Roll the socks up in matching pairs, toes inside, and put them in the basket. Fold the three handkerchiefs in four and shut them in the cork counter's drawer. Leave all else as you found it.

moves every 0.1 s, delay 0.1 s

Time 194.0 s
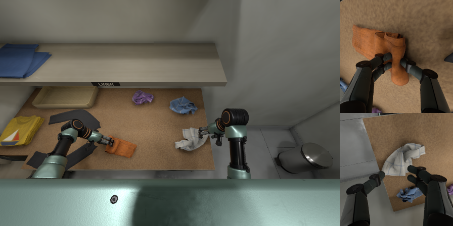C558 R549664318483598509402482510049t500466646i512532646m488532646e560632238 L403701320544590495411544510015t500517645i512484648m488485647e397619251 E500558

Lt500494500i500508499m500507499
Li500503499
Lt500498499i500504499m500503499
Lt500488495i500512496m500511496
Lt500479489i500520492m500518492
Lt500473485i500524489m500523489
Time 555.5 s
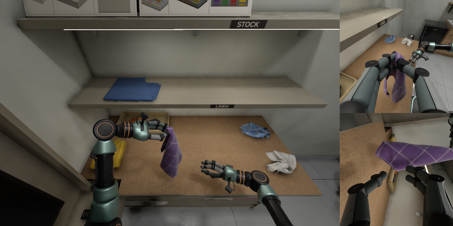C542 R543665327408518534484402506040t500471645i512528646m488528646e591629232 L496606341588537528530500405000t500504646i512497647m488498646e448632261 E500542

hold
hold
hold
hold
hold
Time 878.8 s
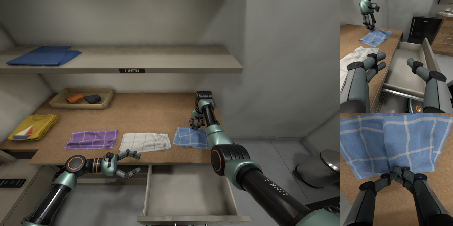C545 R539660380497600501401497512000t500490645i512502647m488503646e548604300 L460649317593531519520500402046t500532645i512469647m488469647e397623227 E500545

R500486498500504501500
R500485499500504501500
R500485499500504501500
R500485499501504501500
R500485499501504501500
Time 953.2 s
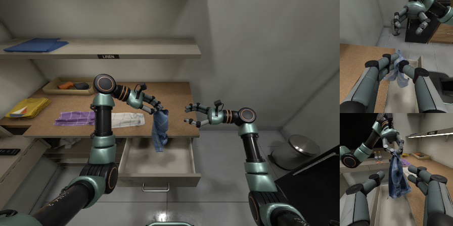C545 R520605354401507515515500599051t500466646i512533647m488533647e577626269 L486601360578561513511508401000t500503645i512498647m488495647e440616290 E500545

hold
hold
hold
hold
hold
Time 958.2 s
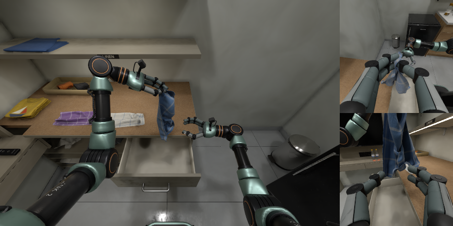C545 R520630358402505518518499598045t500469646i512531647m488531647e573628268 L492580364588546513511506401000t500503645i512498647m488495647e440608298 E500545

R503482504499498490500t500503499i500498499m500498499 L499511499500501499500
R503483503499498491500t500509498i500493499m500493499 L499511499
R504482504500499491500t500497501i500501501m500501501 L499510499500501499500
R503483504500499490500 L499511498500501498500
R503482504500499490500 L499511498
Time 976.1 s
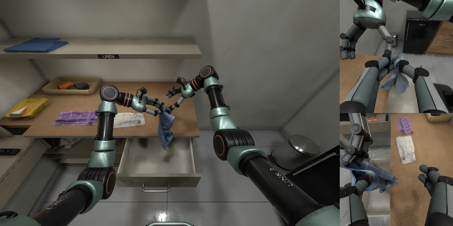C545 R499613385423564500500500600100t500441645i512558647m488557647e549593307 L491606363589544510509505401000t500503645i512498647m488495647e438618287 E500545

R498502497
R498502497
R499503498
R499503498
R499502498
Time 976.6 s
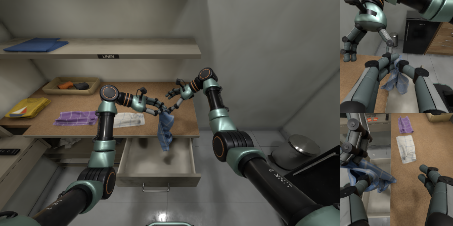C545 R498615385423564500500500600100t500441645i512558647m488557647e549594306 L491606363589544510509505401000t500503645i512498647m488495647e438618287 E500545

R498502498
R498503498
R499503497
R499503497
R501502498
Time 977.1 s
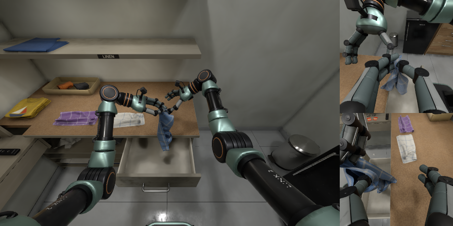C545 R497617384423564500500500600100t500441645i512558647m488557647e548595306 L491606363589544510509505401000t500503645i512498647m488495647e438618287 E500545

R503502498
R504503497
R504503497
R504503497
R504502498
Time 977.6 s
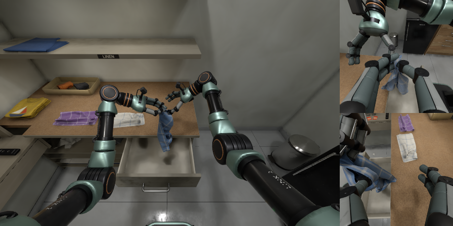C545 R498619384423564500500500600100t500441645i512558647m488557647e549596305 L491606363589544510509505401000t500503645i512498647m488495647e438618287 E500545

R504502498
R504502498
R504503497
R504503497
R504503497
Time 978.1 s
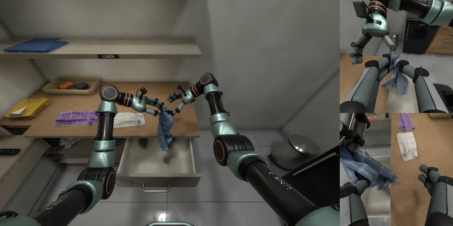C545 R500621383423564500500500600100t500441645i512558647m488557647e550598304 L491606363589544510509505401000t500503645i512498647m488495647e438618287 E500545

R504502497
R503502497
R503502498
R504502498
R505502498
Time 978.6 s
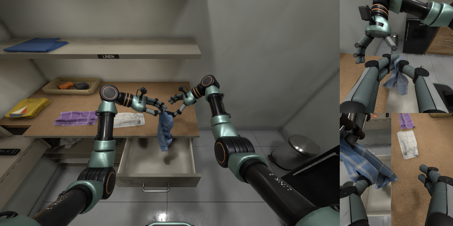C545 R502623383423564500500500600100t500441645i512558647m488557647e551599304 L491606363589544510509505401000t500503645i512498647m488495647e438618287 E500545

R505502497
R505502497
R505502498
R505502498
R505503497
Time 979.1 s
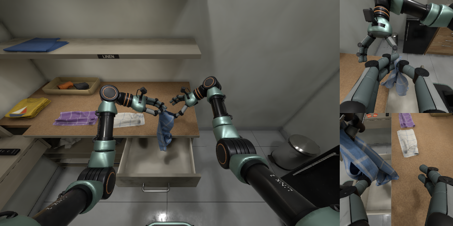C545 R504624382423564500500500600100t500441645i512558647m488557647e553600303 L491606363589544510509505401000t500503645i512498647m488495647e438618287 E500545

R505502497
R505502498
R505502498
R505502497
R504501497
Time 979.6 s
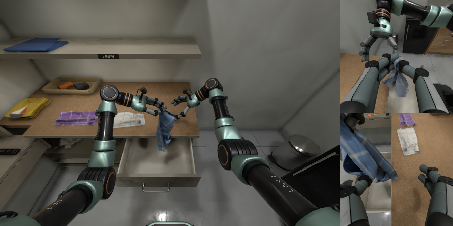C545 R507626382423564500500500600100t500441645i512558647m488557647e554601303 L491606363589544510509505401000t500503645i512498647m488495647e438618287 E500545

R503500498
hold
hold
hold
hold
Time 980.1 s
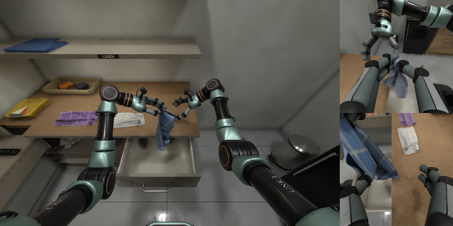C545 R508627381423564500500500600100t500441645i512558647m488557647e555601302 L491606363589544510509505401000t500503645i512498647m488495647e438618287 E500545

hold
hold
hold
hold
hold
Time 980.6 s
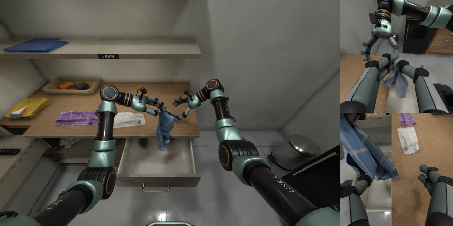C545 R508627381423564500500500600100t500441645i512558647m488557647e555601302 L491606363589544510509505401000t500503645i512498647m488495647e438618287 E500545

hold
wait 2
R502500498
R504500498
R505500498
R504499498
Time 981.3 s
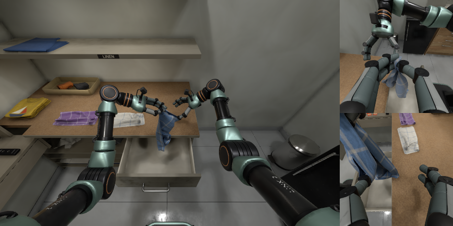C545 R509627381423564500500500600100t500441645i512558647m488557647e555602302 L491606363589544510509505401000t500503645i512498647m488495647e438618287 E500545

R504499498
R504499498
R504499498
R505500497
R505500498
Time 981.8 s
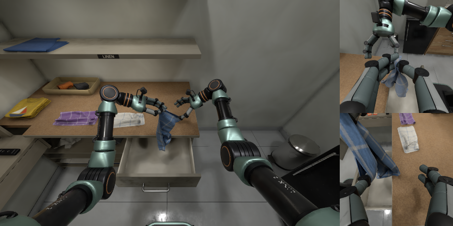C545 R511627381423564500500500600100t500441645i512558647m488557647e556602302 L491606363589544510509505401000t500503645i512498647m488495647e438618287 E500545

R505500498
hold
hold
hold
hold
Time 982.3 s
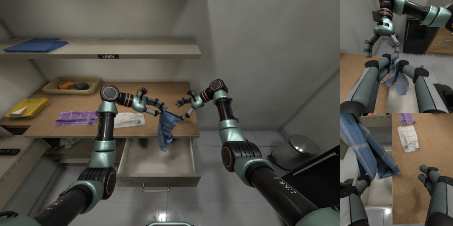C545 R512627381423564500501500600100t500440645i512558647m488557647e557603301 L491606363589544510509505401000t500503645i512498647m488495647e438619287 E500545

hold
Rt500501500
hold
hold
hold
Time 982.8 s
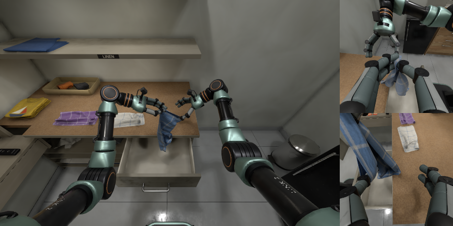C545 R512627381423564500501500600100t500441645i512558647m488557647e557603301 L491606363589544510509505401000t500503645i512498647m488495647e438619287 E500545

Rt500500501
R501500498t500509501i500491500m500493500
R500499497t500513500i500488500m500489500
R499499497i500488500m500489500
R498499497i500488500m500489500
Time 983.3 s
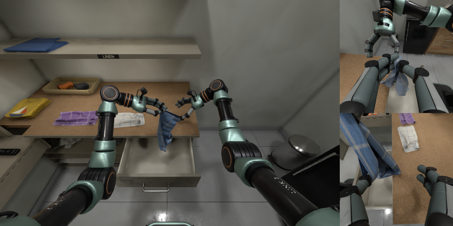C545 R512627380423564500501500600088t500447646i512551647m488552647e557603301 L491606363589544510509505401000t500503645i512498647m488495647e438619287 E500545

R498498497t500505500i500488500m500489500
R498498497t500505500i500489500m500489500
R498498496t500507500i500495500m500495500
R499499495t500508500i500496500m500495500
R499499495i500499500m500499500
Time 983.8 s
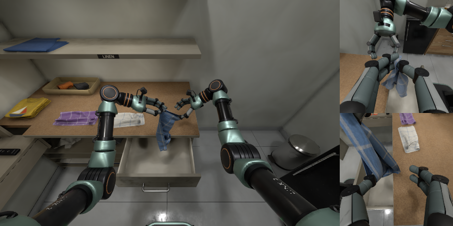C545 R511627379424564501501500600062t500457645i512535647m488537647e556604300 L491606363589544510509505401000t500503645i512498647m488495647e438618287 E500545

R500499495t500506499i500493499m500493499
R500499495t500503500i500499500m500497500
R500499495t500503500i500498500m500498500
R500499495t500511499i500493499m500492499
R500499495t500503500i500501500m500501500
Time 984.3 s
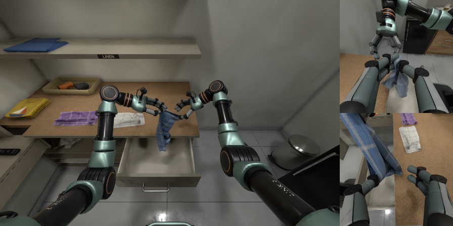C545 R511627377424564501501500600052t500463645i512532646m488532647e556606299 L491606363589544510509505401000t500503645i512498647m488495647e438618287 E500545

R500499496m500502500
R500499495t500497501
R500499495
R500499495
R500498495
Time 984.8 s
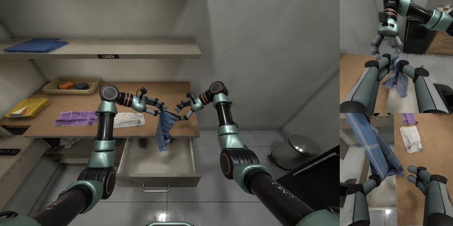C545 R511627376424564501501500600050t500465646i512532646m488533647e556608297 L491606363589544510509505401000t500503645i512498647m488495647e438618287 E500545

R500499495
R500499496
hold
hold
hold
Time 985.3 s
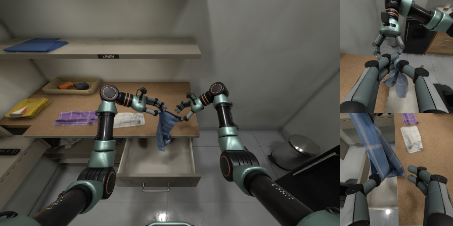C545 R511627374423564500501500600050t500465646i512533646m488533647e556609296 L491606363589544510509505401000t500503645i512498647m488495647e438618287 E500545

R500499497t500503500i500498500m500498500
R500499496t500505500i500495500m500495500
R500499495t500505500
R500498495t500506500i500496500m500495500
R500499495t500506499i500496500m500495500
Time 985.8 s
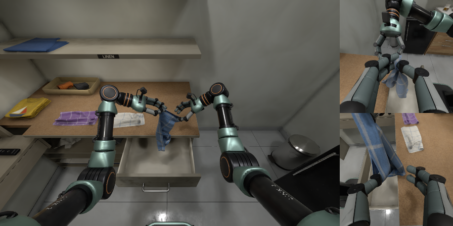C545 R511627373423564500501500600043t500469646i512529646m488529647e556610296 L491606363589544510509505401000t500503645i512498647m488495647e438618287 E500545

R500499496t500506499i500496500m500495500
R500499496t500505500i500496500m500495500
R500499496t500504500i500496500m500495500
R500499495t500504500i500496500m500495500
R500499495t500505500i500496500m500495500
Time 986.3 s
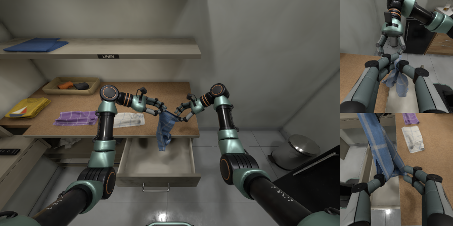C545 R511627371423564500501500600028t500478645i512523646m488522647e556611294 L491606363589544510509505401000t500503645i512498647m488495647e438618287 E500545

R500499495i500496500m500495500
R500499495t500504500i500496500m500495500
R500499495t500505500i500496500m500495500
R500499496i500496500m500495500
R500499496t500504500i500496500m500495500
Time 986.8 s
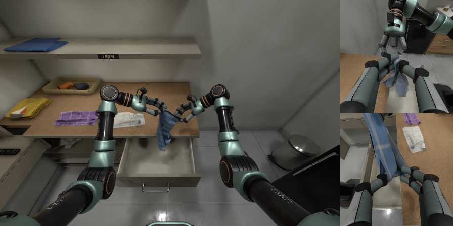C545 R511627370423564500501500600016t500484645i512518646m488515647e556612293 L491606363589544510509505401000t500503645i512498647m488495647e438618287 E500545

R500499496t500505500i500496500m500495500
R500499495i500496500m500495500
R500499495t500505500i500496500m500495500
Rt500505500i500496500m500495500
Rt500505500i500496500m500495500
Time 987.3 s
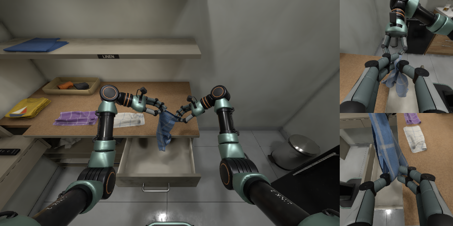C545 R511627368423564500500500600003t500490645i512512646m488508647e556614292 L491606363589544510509505401000t500503645i512498647m488495647e438618287 E500545

Rt500505500i500496500m500495500
R500499498t500505500i500496500m500494500
Rt500505499i500495500
Rt500502499i500495500
Ri500494500m500496498
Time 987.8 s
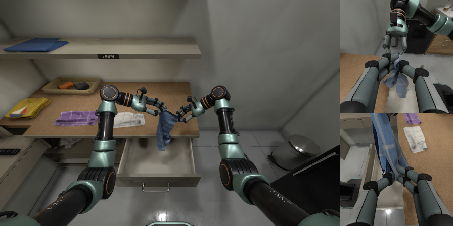C545 R511627368423564500500500600000t500494647i512508647m488505649e556614291 L491606363589544510509505401000t500503645i512498647m488495647e438618287 E500545

R500499498i500494499
Rt500509496i500495497m500492496
Rt500519491i500489494m500485493
Rt500527484i500482489m500478488
Rt500528483i500481489m500477487
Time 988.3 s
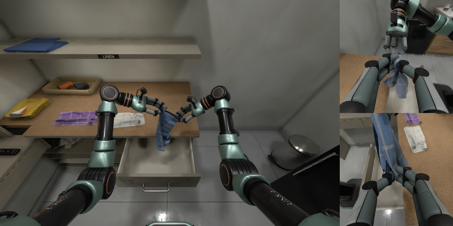C545 R510627367423564500500500600000t500493647i512505647m488504648e556614291 L491606363589544510509505401000t500503645i512498647m488495647e438618287 E500545

hold
hold
hold
hold
hold
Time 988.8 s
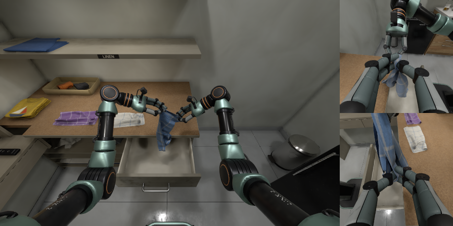C545 R510627367423564500500500600000t500495646i512504646m488503647e556614291 L491606363589544510509505401000t500503645i512498647m488495647e438618287 E500545

hold
hold
hold
hold
R502500497 L498502497
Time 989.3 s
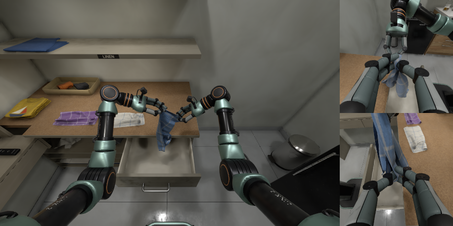C545 R510627367423564500500500600000t500495646i512504646m488503647e556614291 L491606363589544510509505401000t500503645i512498647m488495647e438618287 E500545

R503501494501501499500 L497506495
R503501493 L497508494500500501500
R502500493501501499500 L497507494
R502501493501501499500t500526484 L497508494500500501500
R502501493501501499500 L497509494500500501500
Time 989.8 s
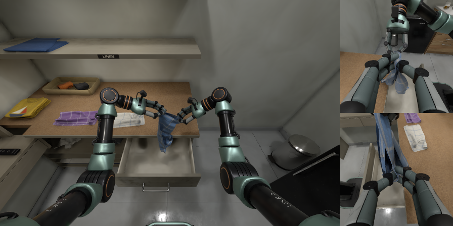C545 R512627365425566502502499600000t500495646i512504646m488503647e556617288 L490610361589545510509505401000t500503645i512498647m488495647e437621284 E500545

R502501494501501499500 L498508494500500502500
R503501494 L498509494
R503500494501501499500 L498509494500500501500
R502501493501501498500 L497508495500500501500
R502501493 L497508494
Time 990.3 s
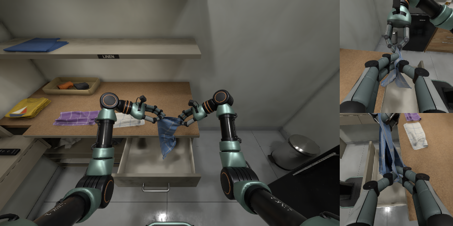C545 R513628362426567505504497600000t500495646i512504646m488503647e556619285 L488615359588547510509505401000t500503645i512498647m488495647e436623281 E500545

R502500493501500499500 L498508494500500501500
R502500494501501499500 L498509495500500502500
R501500494 L498508495
R500500494501501499500 L497508495500500501500
R500500493 L497508495500500501500
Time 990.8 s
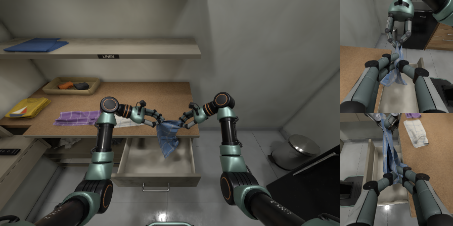C545 R514629360427568507505496600000t500495646i512504646m488503647e556621282 L487620357587549510509505401000t500503645i512498647m488495647e436625278 E500545

R500499493501501499500 L497508495500500502500
R500499494501501499500 L497508495
R500499494501501498500 L497508495
R501500494 L497508495500500501500
R501500494501501499500 L497508495500500502500
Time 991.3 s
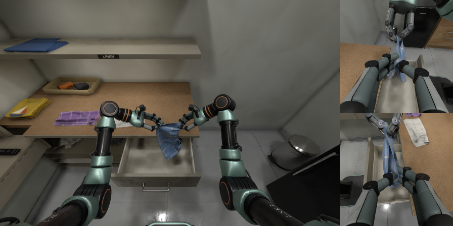C545 R513629357429570509507494600000t500495646i512504646m488503647e554623280 L486624355586550510509505401000t500503645i512498647m488495647e435626275 E500545

R501500494501501499500 L497508495
R501499493 L497509495
R501499494501500499500 L496508495500500501500
R501499496 L497505497
R502499498500500499500 L498501499500500501500
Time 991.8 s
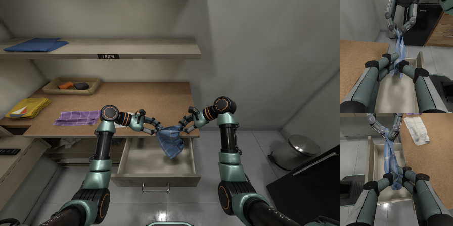C545 R513630355430571511508492599000t500495646i512504646m488503647e553625277 L485629353585552510508505400000t500503645i512498647m488495647e434627272 E500545

hold
hold
hold
hold
hold
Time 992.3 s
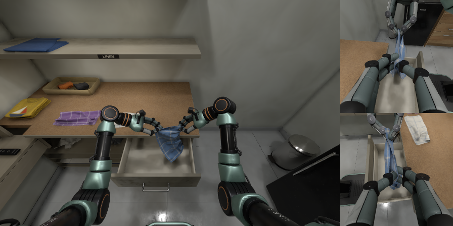C545 R513630354431572511508492599000t500495646i512504646m488503647e553625277 L485630353585552510508505400000t500503645i512498647m488495647e435627273 E500545

hold
hold
hold
hold
hold
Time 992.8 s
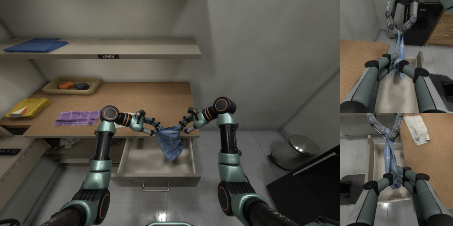C545 R513630354431572511508492599000t500495646i512504646m488503647e553625277 L485629353585552510508505400000t500503645i512498647m488495647e435627273 E500545

hold
hold
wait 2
R500498499 L500500499
R498498499 L501500499
L501499499
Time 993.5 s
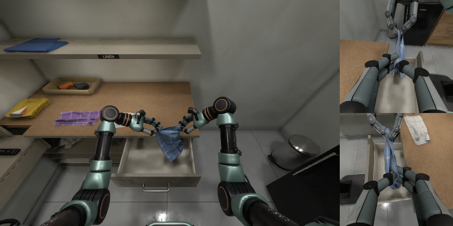C545 R513630354431572511508492599000t500495646i512504646m488503647e552625277 L485630353585552510508505400000t500503645i512498647m488495647e435627272 E500545

hold
hold
hold
hold
hold
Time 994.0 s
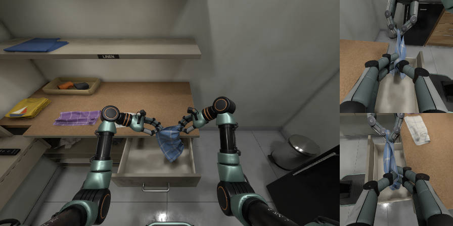C545 R513630354431572511508492599000t500495646i512504646m488503647e552624277 L485630353585552510508505400000t500503645i512498647m488495647e435627273 E500545

L501499499
hold
hold
hold
R500475506 L499475506
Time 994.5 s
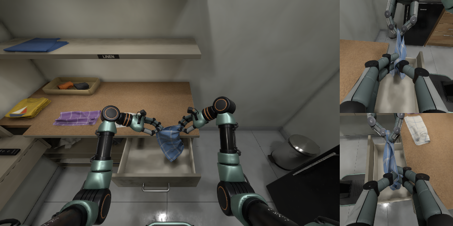C545 R513630354431572511508492599000t500495646i512504646m488503647e552624277 L486630353585552510508505400000t500503645i512498647m488495647e435627273 E500545

R500464512 L499463512
R500515511 L500515511
R500590504 L501590504
R501570498 L500570498
R501473497 L500472497
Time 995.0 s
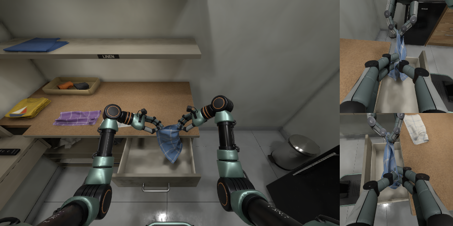C545 R513644358431572510507494600000t500495646i512504646m488503647e553625275 L486644356585552509508504400000t500503645i512498647m488495647e436628272 E500545

R501411498 L499410498
R500474497 L499474498
R500572499 L500573499
R500571499 L501571499
R501476499 L500474499
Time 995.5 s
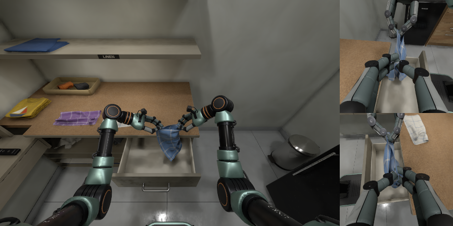C545 R513638359431572511508492599000t500495646i512504646m488503647e553624278 L486638357585552510508505400000t500503645i512498647m488495647e436627274 E500545

R501412498 L499410499
R500474496 L499474497
R500573498 L500574498
R500574497 L500573497
R501482496 L500480496
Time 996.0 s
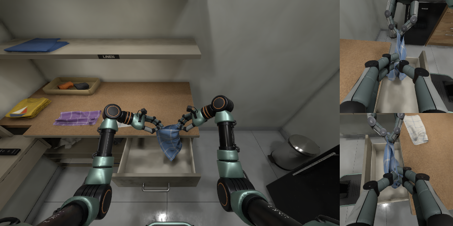C545 R513643358431572510508493599000t500495646i512504646m488503647e553626276 L486644357585552509508504400000t500503645i512498647m488495647e436628273 E500545

R501422493 L500421493
R501454488 L499454488
R500505487 L500505488
R500518492 L500517493
hold
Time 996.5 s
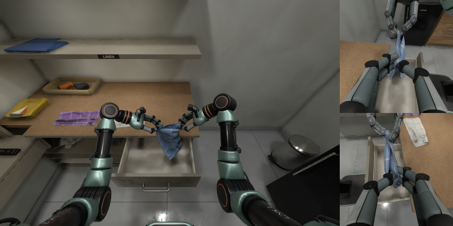C545 R513629354431572511508492599000t500495646i512504646m488503647e552624278 L486629353585552510509505401000t500503645i512497647m488495647e436627273 E500545

hold
hold
hold
hold
hold
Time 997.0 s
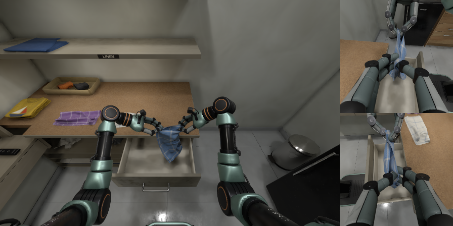C545 R513630354431572511508492599000t500495646i512504646m488503647e552625277 L485629353585552510508505400000t500503645i512497647m488495647e435627273 E500545

hold
hold
hold
hold
hold
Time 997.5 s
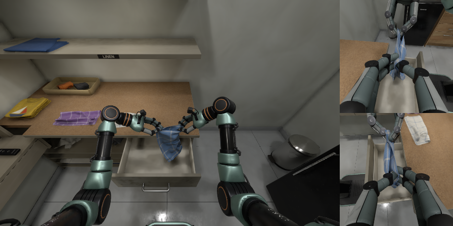C545 R513630354431572511508492599000t500495646i512504646m488503647e552625277 L485629353585552510508505400000t500503645i512497647m488495647e435627273 E500545

hold
hold
hold
hold
hold
